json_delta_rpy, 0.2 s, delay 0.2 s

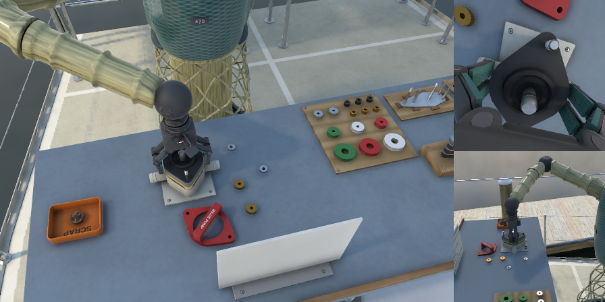R 692 -78 66, 1 0 -100, 14 -99 0, 112. Base. Camera 1305 -17 879, -62 6 -78, 10 100 0

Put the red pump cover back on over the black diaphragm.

{"arm": {"position": {"x": 2.3, "y": 0.4, "z": 19.1}, "rotation": {"roll": 0.0, "pitch": 0.0, "yaw": -1.0}, "grip": 0.96}}
